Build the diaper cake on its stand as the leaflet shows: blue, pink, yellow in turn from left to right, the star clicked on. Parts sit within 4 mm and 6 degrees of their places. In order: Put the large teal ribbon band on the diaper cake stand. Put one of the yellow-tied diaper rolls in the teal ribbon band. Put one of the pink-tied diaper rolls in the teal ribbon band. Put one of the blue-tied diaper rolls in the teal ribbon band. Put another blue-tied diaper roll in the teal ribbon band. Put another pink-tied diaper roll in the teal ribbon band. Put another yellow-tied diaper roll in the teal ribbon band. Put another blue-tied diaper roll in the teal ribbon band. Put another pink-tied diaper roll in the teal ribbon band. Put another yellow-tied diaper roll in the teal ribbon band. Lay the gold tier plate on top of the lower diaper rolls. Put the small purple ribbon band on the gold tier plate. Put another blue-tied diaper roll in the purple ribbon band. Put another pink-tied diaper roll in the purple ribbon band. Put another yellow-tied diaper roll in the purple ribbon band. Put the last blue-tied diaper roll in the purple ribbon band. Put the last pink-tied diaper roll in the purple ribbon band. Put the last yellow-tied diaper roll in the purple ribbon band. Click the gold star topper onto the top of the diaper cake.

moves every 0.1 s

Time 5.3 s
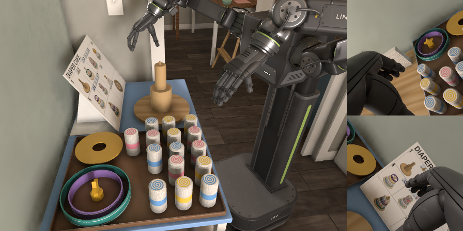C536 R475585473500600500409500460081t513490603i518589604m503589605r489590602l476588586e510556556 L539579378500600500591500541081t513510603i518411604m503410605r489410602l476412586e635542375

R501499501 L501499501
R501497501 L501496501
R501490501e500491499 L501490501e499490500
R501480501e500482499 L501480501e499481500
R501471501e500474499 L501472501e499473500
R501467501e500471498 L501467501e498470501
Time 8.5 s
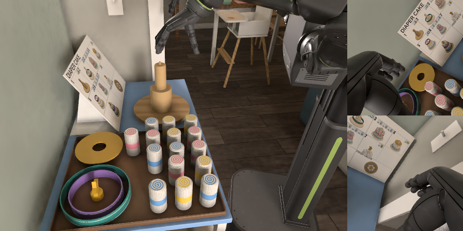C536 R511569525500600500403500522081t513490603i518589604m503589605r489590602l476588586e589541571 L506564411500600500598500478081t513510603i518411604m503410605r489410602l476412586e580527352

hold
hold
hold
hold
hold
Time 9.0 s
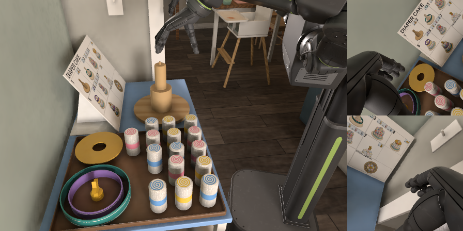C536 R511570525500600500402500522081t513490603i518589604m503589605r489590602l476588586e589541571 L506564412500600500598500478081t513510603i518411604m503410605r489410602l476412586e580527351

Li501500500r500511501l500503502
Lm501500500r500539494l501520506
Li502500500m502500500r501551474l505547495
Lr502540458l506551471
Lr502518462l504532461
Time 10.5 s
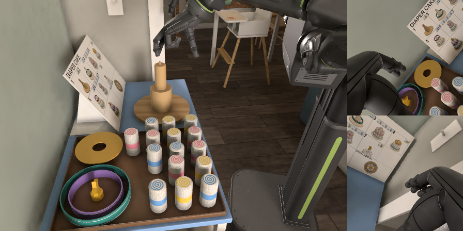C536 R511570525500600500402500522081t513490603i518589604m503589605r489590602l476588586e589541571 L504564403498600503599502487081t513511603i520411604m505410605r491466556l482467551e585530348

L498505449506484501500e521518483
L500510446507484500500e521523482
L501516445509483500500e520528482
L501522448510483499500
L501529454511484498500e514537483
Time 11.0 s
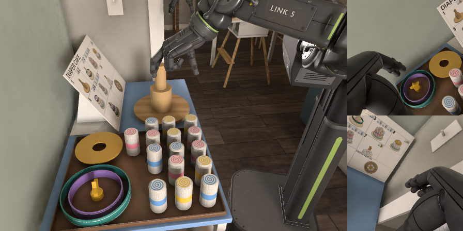C536 R511570525500600500402500522081t513490603i518589604m503589605r489590602l476588586e589541571 L504567384496599513600503507081t513511603i520411604m505410605r491466556l482467551e593540340

L499535462511486497500e508541485
L497540473512489496500e501543488
R501500501 L494544485511492495500e493545491
L490545498510495495500e484543495
L487543511508497495500e476541498
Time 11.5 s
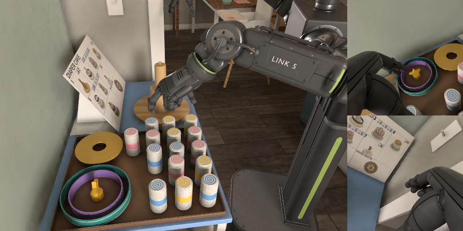C536 R511570525500600500402500522081t513490603i518589604m503589605r489590602l476588586e589541571 L502582371497596529597496524081t513511603i520411604m505410605r491466556l482467551e594557335

L484539522505500495500e471534502
L482534530503502495500
L481528534499504496500
Re499500499 L481521536497505497500e463511512
Re500500500 L481514535494505499500e464502514
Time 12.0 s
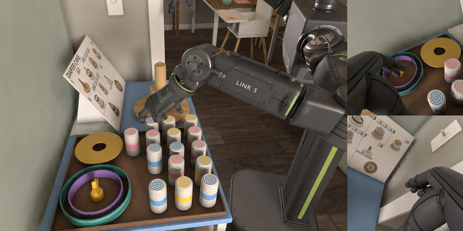C536 R511570525500600500402500522081t513490603i518589604m503589605r489590602l476588586e589541571 L494598382505594534597487522081t513511603i520411604m505410605r491466556l482467551e582568338

L482507532491505500500e466492516
Re499499499 L483502528488505501500e467485516
L485498521487504502500e472481516
L486494514487502503500e478478514
L488491507486501503500e482476513
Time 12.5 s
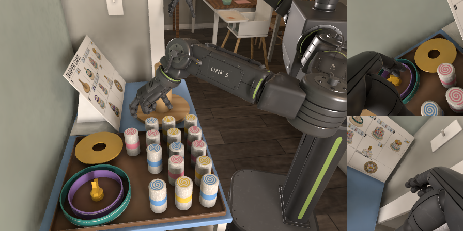C536 R511570525500600500402500522081t513490603i518589604m503589605r489590602l476588586e589540571 L488600392506597522598490518081t513511603i520411604m505410605r491466556l482467551e570563343

L490488502487500504500e487476511
L492488498488499504500e490477510
L493488496489499504500e494478508
L495489495491499503500e495482507
L497491495493499502500e496486506
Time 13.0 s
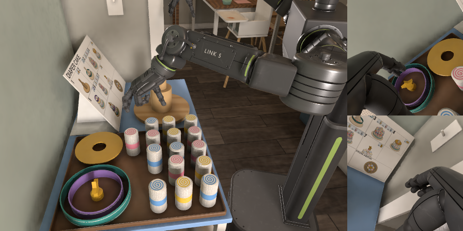C536 R511570525500600500402500522081t513490603i518589604m503589605r489590602l476588586e589540571 L483596391501600504598498519081t513511603i520411604m505410605r491466556l482467551e566554347

L498493496
L500496498497499501500
hold
hold
L501499500500500500500
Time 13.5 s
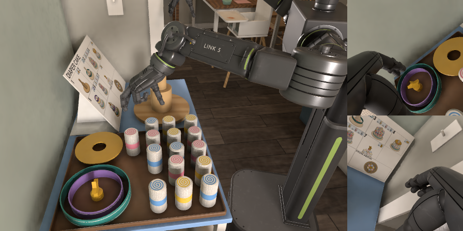C536 R511570525500600500402500522081t513490603i518589604m503589605r489590602l476588586e589540571 L482595390500600500598500520081t513511603i520411604m505410605r491466556l482467551e566552348

hold
hold
R516499513501500505500e521496512 L499489498t500495501i500508501m500505500
R532498526502500510500e545493523 L495480495500499500500t500490501i500513501m500511500
R545497537503500513500e564494530 L488479488500497500500t500488501i500513500m500512500
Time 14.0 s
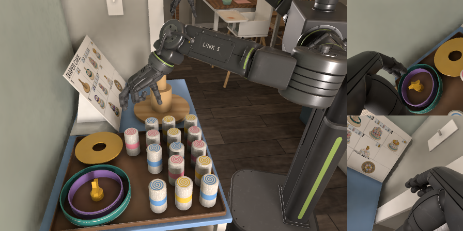C536 R513570527498600501403498522081t513490603i518589604m503589605r489590602l476588586e595539574 L481593389500600500598500520080t513508604i520416605m505413605r491466556l482467551e566552348

R550497540503500514500e570502530 L482488482500496501500t500487500i500511500m500512500
R550498540503500514500e569515528 L476509477500494501500t500488500i500512500m500512500
R546499537503500513500 L473529475500493500500t500488500i500512500m500512500
R533500526502500509500 L476548477500492500500t500487500i500512500m500512500
R519500514501500505500 L481561481500491501500t500489500i500505500m500512500
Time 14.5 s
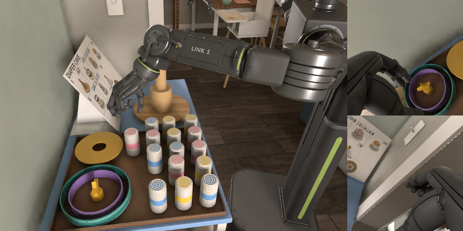C536 R532569544476597505405476522081t513490603i518589604m503589605r489590602l476588586e621545586 L472597381501600501596499528038t513487605i520438605m505435605r491466556l482467551e562552351

L487569486499490501500t500491500i500505500m500505500
L491574490500489501500t500497500i500503500m500505500
R501499500 L494575493500490501500t500501500i500501500m500501500e484528509
L496574495500490501500t500494498i500504499m500505498r500500499l501500499e483530511
L498572497500492501500t500498500i500501500m500501500
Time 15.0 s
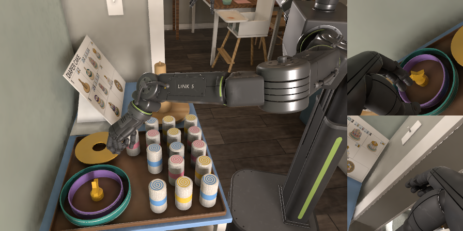C536 R533569545475597506406474522081t513490603i518589604m503589605r489590602l476588586e624547586 L467625376501600500591499541023t513479604i520443605m505443605r491466556l482467550e555561354

L499569498500494501500t500495499i500503499m500502499
L501560499500496501500t501492498i499504499m500504499r500500498l500500498
L501547500t500502500i500499500m500499500r500500501l500500501
L502529501m500498501r500500501l500500501
L502514500
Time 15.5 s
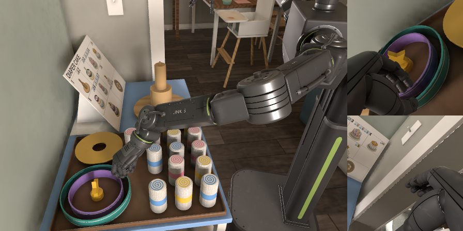C536 R533569545475597506406474522081t513490603i518589604m503589605r489590602l476588586e624547586 L467648376500600500589500546019t513476604i520445605m505444605r491467555l482467550e550570359

L502505500500500500500
hold
hold
hold
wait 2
R503499501 L501498501
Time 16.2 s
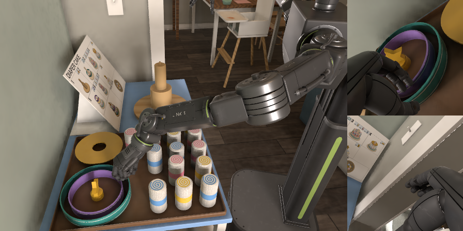C536 R534569545475597506406474522081t513490603i518589604m503589605r489590602l476588586e624547586 L467649376500600500589500546022t513478604i520444605m505444605r491467555l482467550e550571359

hold
hold
L502499500
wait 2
L501499500
L501506500t500496500i500504500m500505500
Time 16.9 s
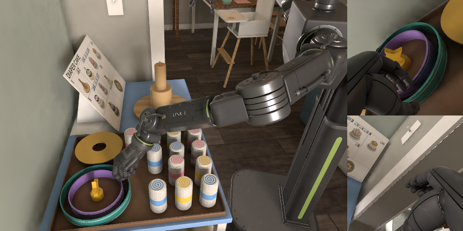C536 R534569545475597506406474522081t513490603i518589604m503589605r489590602l476588586e624547586 L467649376500600500589500546022t513478604i520444605m505444605r491467555l482467550e550571359

L501520499e493508508
L501526499m500505500e492510510
Lt500497500i500504500m500505500
L502515499t500497501m500501502
Li500503500m500500502
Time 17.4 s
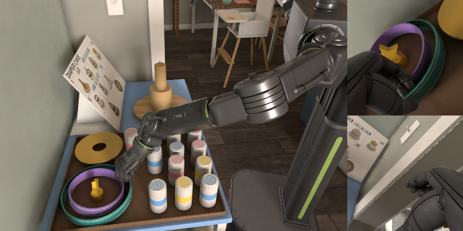C536 R535568546475597506406474522081t513490603i518589604m503589605r489590602l476588586e624547587 L467653376499600500589501546009t513474604i520450605m505454603r491467555l482467550e549572361

Lt500496500i500502501m500499503
Lt500498500i501500502m501493504
L500510496500500500500i501500502
L501506496498500504500t500498499i501501501
L501499497495500509500t500491497i500499500m501494504l500500499
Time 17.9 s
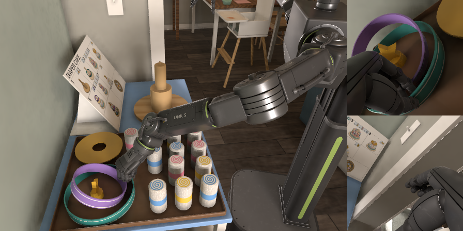C536 R535569546475597506406474522081t513490603i518589604m503589605r489590602l476588586e624547586 L467653376497600498589503546002t513474605i520457605m505462600r491467555l482467550e549573361

L502489498493500514500t501485495i499502498m500496503r500500498l501500498
L503476499491500518500t501482494i499503497m500500501
L504462501490500521500t501487496i499505498m499506497r500500497l501500498
L505449502492500519500m499508496l501500498e514488484
L504443502t501490497r500500498
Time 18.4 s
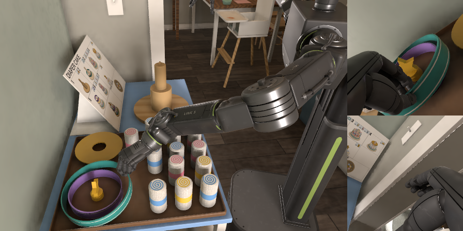C536 R534568545475597506406474522081t513490603i518589604m503589605r489590602l476588586e624547586 L467644375475596486585529544000t513468604i520455605m504457604r492467553l483467548e554571355

L502445501497500506500i498506497m500508495r500500498l500500498
L500454500m501508495r500500498l500500498
L500467499
L501481500t500490496r500500498l500499498
hold
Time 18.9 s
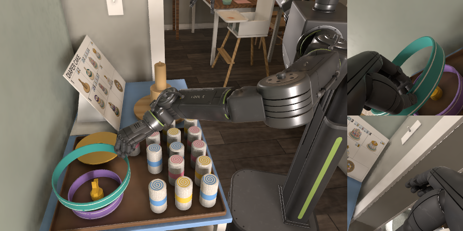C536 R534568545475597506406474522081t513490603i518589604m503589605r489590602l476588586e624547586 L467627375470594484583534543000t514468604i519455605m506458603r492467550l482467545e558567351

hold
Lm498508494r500499499l500499499
hold
L502498502
L507492512500503501500
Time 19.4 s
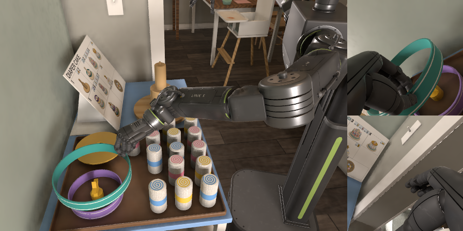C536 R534568545475597506406474522081t513490603i518589604m503589605r489590602l476588586e624547586 L467626375470594484583534544000t514468604i519456605m506459603r492466548l482466543e558566351

L513485525500507501500t499490497m499508495r500499499l500499499
L520477538499512501500e506491496
L525471548499517500500
L528467554499520500500
R501499500 L529465557499522500500t500490497r500499499
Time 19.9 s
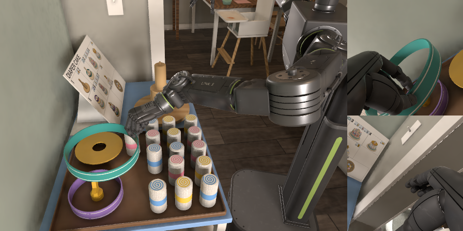C536 R534569545475597506406474522081t513490603i518589604m503589605r489590602l476588586e624548586 L474618390467594488589535529000t513469604i519456605m502460602r492465547l481465543e561564349

L529464558499524501500
L529464558499525501500
L529465557499526501500e500486502
L530466557499526500500e498485503
L530467557499526501500e495485506
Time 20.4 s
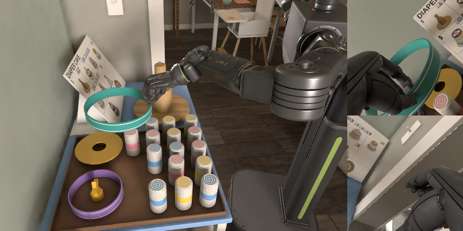C536 R534568545475597506406474522081t513490603i518589604m503589605r489590602l476588586e624547586 L485604414464593498593536497000t513469604i519456605m502460602r492464547l481464542e562560349

L530469558499526501500t499490497e492486509
L529471559499526501500e489485512
L530474561499526501500e486483515
L530480563500526501500e482483521
L531488565500525501500e479484523
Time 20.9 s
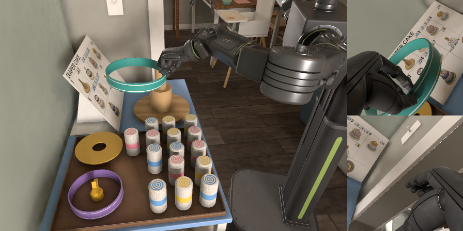C536 R534568545475597506406474522081t513490603i518589604m503589605r489590602l476588586e624547586 L497593438464593510586537464000t513469604i519456605m502460602r492464547l481464542e557553354

L530501564500524501500e475490528
L527514561500523501500e473497531
L522529554500521501500e473506529
L518541544501519501500
L512554529501514501500t498490496i500505498
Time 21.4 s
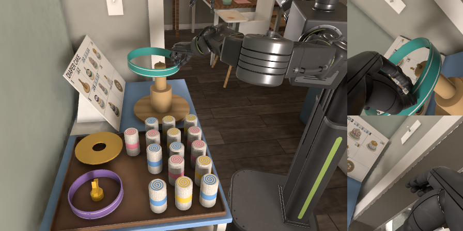C536 R534569545475597506406474522081t513490603i518589604m503589605r489590602l476588586e624547586 L506599462467592519570538440000t513469604i519456604m502460602r492464547l481464542e547552365

L507563516501509500500
L504569506e488544509
Re499500500 L502572502e491546509
L502573500e493546510
L502571500
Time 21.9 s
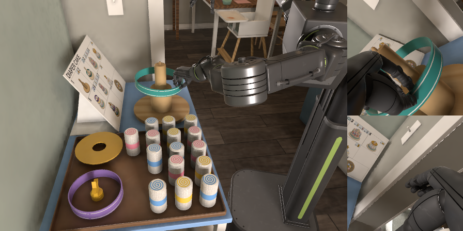C536 R534568545475597506406474522081t513490603i518589604m503589605r489590602l476588586e624547586 L508626467469592522565538435000t513469604i520456604m502460602r492464547l481464542e542569370

L502562499
L502551499
L501532499
L501517499
hold
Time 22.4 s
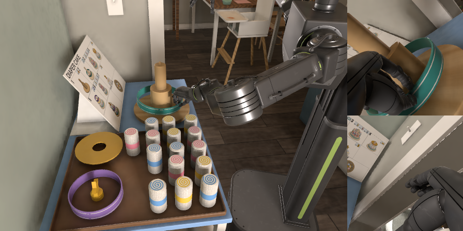C536 R534568545475597506406474522081t513490603i518589604m503589605r489590602l476588586e624547586 L508644466469592523565538435000t513469604i520456604m502460602r492464547l481464542e542582372

hold
hold
hold
L503505501500500496500
L504511503500500493500
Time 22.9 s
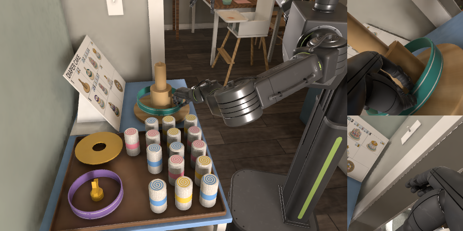C536 R534568545475597506406474522081t513490603i518589604m503589605r489590602l476588586e624547586 L508646467469593523566538435000t513469604i520456604m502460602r492464547l481464542e542582372

L504514503500500493500
L503513502e497502507
L502508500e498501505
L501504500e498499504
Le499500502
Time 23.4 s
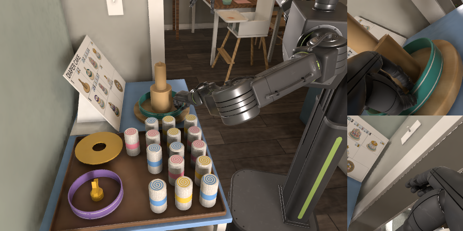C536 R534568545475597506406474522081t513490603i518589604m503589605r489590602l476588586e624547586 L509650467475594522568533435000t513469604i520456604m502460602r492464547l481464542e541583375

hold
hold
Lt499495498i499503499m502504497
L500501500t500501500i500501500m500501500
L501502500i500499500m499499500
L501501499t500501500i500498500m499498500
